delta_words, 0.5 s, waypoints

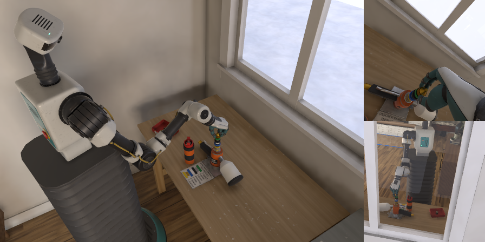R 126 973 987, 0 100 1, 93 0 37, 17, tips 14 31 124, 24 62 125, 6 63 125, -10 42 57, -22 41 51. Base. Camera 1213, -3 66 75, 100 5 0

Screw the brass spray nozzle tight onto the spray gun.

R away 1 tipnear 1 cw 65 tipleft 1 close 15t503519494i498492497m500490496r500501499l500501500 B500500500
